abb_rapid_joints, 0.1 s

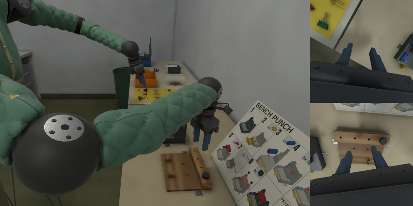R joints 66 21 -79 79 -113 88 33, 860 3 910, 0 0 -100, 41 -91 0, 48. L joints 18 79 -37 125 -129 74 72, 600 505 964, 31 15 -94, 44 -90 0, 44. Torso joints 811. Base. Camera 700 -637 1349, -2 91 -41, 100 4 3
T_ROB_R: MoveAbsJ [66.1,20.6,-78.8,79.1,-112.9,87.5,32.6], vmax, fine, tool0;
T_ROB_R: g_MoveTo 48.2;
T_ROB_L: MoveAbsJ [18.2,79.4,-37.0,125.3,-128.9,74.2,72.4], vmax, fine, tool0;
T_ROB_L: g_MoveTo 43.6;
Set_torso [810.9];
Set_base [0.0,0.0,0.0];

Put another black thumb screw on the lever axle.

T_ROB_R: MoveAbsJ [65.5,23.7,-78.8,78.7,-112.6,86.0,20.6], vmax, fine, tool0;
T_ROB_L: MoveAbsJ [18.2,79.4,-37.0,125.2,-128.9,74.1,72.4], vmax, fine, tool0;
